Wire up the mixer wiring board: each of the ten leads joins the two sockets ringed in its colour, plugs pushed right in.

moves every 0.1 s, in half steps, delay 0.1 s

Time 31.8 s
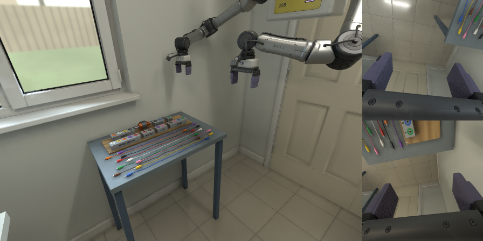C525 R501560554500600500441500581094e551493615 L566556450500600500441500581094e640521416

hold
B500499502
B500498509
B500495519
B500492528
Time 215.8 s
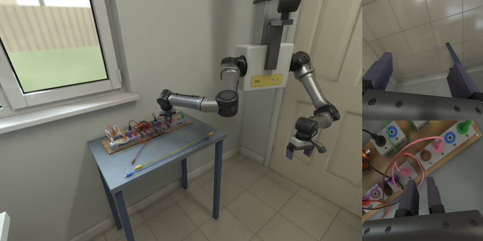C525 R472615502501588547599494509017e546571450 L646655446500600500401500485094e710620496

R466486423451548504500e448420504
R462494427449544508500e451428508
R456498428447542514500e457436510
R448502431446536520500
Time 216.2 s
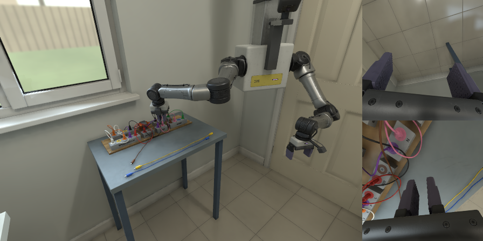C525 R463612484506600507597496475017e536556451 L646655446500600500401500485094e710620496

R443506433444532523500
R439510433442524525500
R437514433441516529500
R437518434441508531500
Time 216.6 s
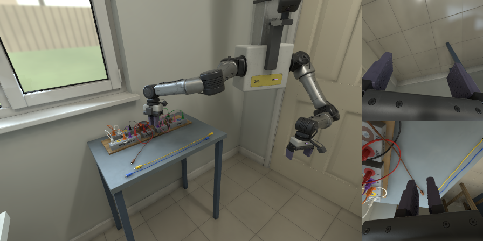C525 R453613471490596472592497460017e529549454 L646655446500600500401500485094e710620496

R441522435439500531500
R447530435439488529500
R453536436444482525500
R459544438452480520500
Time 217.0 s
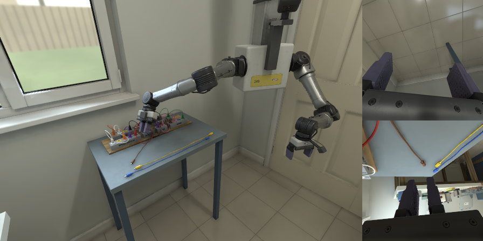C525 R441618457475572435593499463017e519550460 L646655446500600500401500485094e710620496

R465550443463480515500
R476548456477488510500
R484540471
R493526485
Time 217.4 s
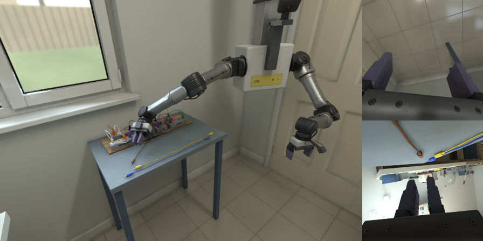C525 R435627446478553418596500474017e511559466 L646655446500600500401500485094e710620496

hold
hold
R500500500
R498502496500498500495
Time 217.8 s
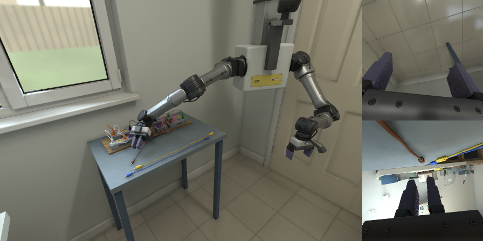C525 R434630445477553418596500473017e511560467 L646655446500600500401500485094e710620496

R496512480
R491524463500496500500
R492532457
R491532463500498500500e501540508
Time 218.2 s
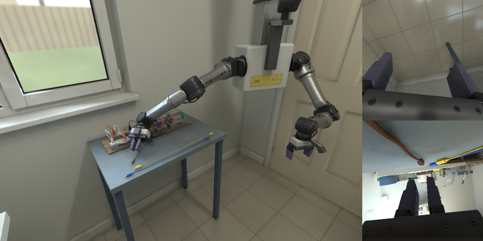C525 R433634439479553418597500476012e510564468 L646655446500600500401500485094e710620496

R494530477e503542506
R497526490e508536505
R500518498500500500500e506526502
R500512500e504520502
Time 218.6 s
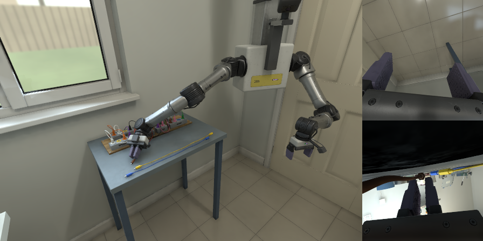C525 R432639436480553418597500476012e510572469 L646655446500600500401500485094e710620496

R500506500e504512500
hold
hold
R500502500500500500488
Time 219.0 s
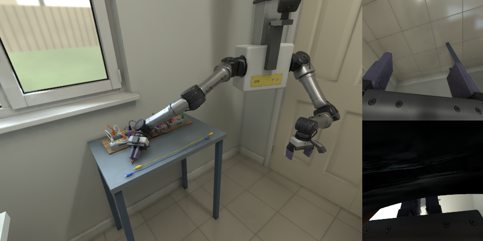C525 R432640436480553417597500476012e511573469 L646655446500600500401500485094e710620496

hold
hold
hold
hold
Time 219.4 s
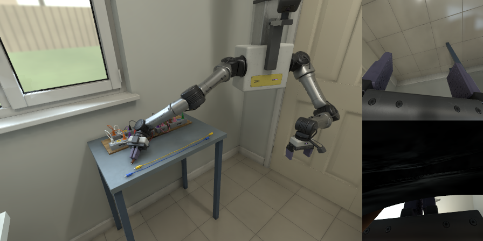C525 R431640436480553417597500476005e511573469 L646655446500600500401500485094e710620496

hold
R503480508
R506454519
R509430537504500498500
R510418553510496499500
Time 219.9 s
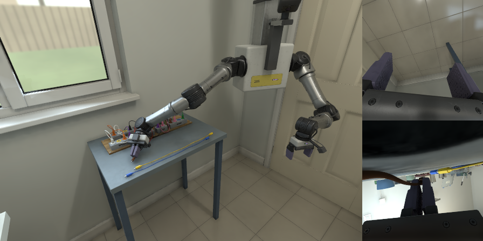C525 R433634439480553418597500476005e513567466 L646655446500600500401500485094e710620496

R512416569525492494500
R515422582543488492500
R515436582555484489500
R514448577563482489500
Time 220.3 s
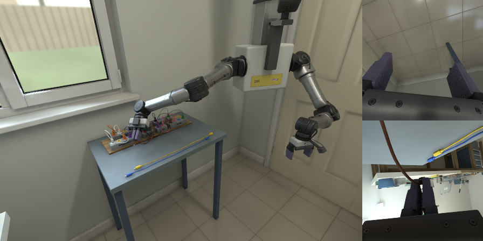C525 R435617453487571430598501482005e516559462 L646655446500600500401500485094e710620496

R512462571567482492500
R512470567569482494500
R513480563568480498500
R513486561568480500500
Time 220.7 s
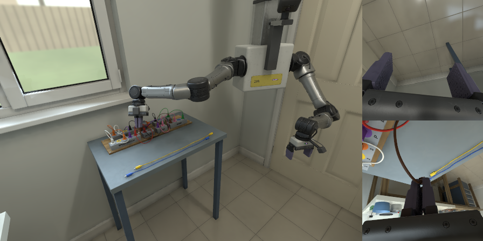C525 R438609468498595470600501496005e518564462 L646655446500600500401500485094e710620496

R515496559568482502500
R515502559568482504500
R517514564568482506500
R517524566566482508500e538582507
